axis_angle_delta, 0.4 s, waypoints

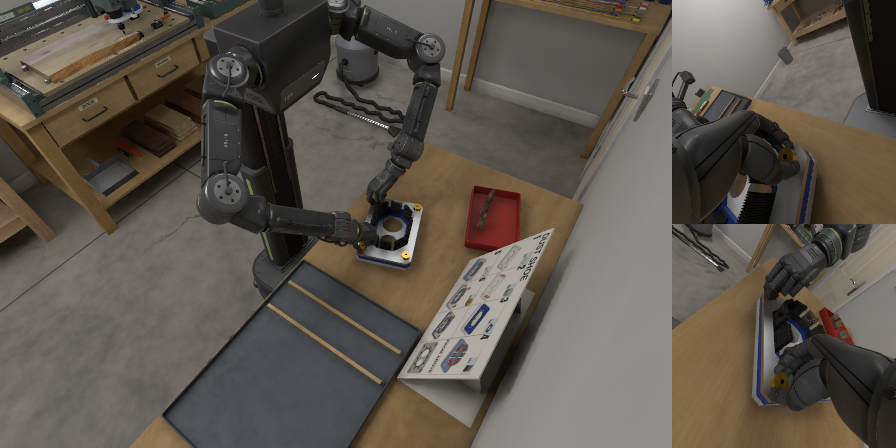R 435 -167 902, 0 -1 -100, 21 98 -1, 17, tips 11 25 104, 20 53 105, 7 56 107, -8 33 51, -18 33 46. L 373 17 900, 2 1 -100, 42 91 2, 16, tips 15 -26 104, 20 -54 105, 5 -56 106, -8 -34 50, -18 -33 46. Base. Camera 831 -752 1873, -40 48 -78, 80 59 -5

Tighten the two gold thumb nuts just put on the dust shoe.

right position: 0.0 0.2 -0.1; rotation: 0.00 0.00 -1.00 43.7; gripper: 0.1; thumb: 0.4 0.9 -0.2; index: -0.1 -0.5 -0.2; middle: -0.2 -0.9 -0.4; ring: 0.0 0.1 -0.3; little: 0.0 0.1 -0.3
left position: 0.1 0.0 0.1; rotation: 0.00 0.03 -1.00 45.4; gripper: 0.2; thumb: -0.2 -0.8 -0.3; index: 0.0 0.6 -0.2; middle: -0.1 0.8 -0.3; ring: 0.0 0.0 -0.2; little: 0.0 0.0 -0.2
base: 0.0 0.0 0.0
